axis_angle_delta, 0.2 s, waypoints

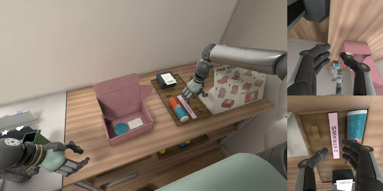R 522 -480 963, 0 3 -100, 0 100 3, 37, tips 0 -28 145, 23 27 146, 0 27 147, -23 27 147. L 363 152 1029, 5 -50 -86, 100 10 0, 26, tips 0 23 145, 23 -21 147, 0 -21 146, -23 -21 147. Base. Head -20 48. Camera 127 -27 1574, 63 -23 -75, -34 -94 0

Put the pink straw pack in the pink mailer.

right position: 0.0 -0.3 -3.5; rotation: 1.00 0.04 0.00 5.4; gripper: 3.9; thumb: 0.0 -0.1 0.0; index: 0.0 0.1 0.0; middle: 0.0 0.1 0.0; ring: 0.0 0.2 0.0
left position: 0.1 0.0 0.0; rotation: 0.19 0.98 -0.06 0.1; gripper: 2.6; index: 0.0 0.0 0.0; middle: 0.0 0.0 0.0; ring: 0.0 0.0 0.0
base: 0.0 0.0 0.0
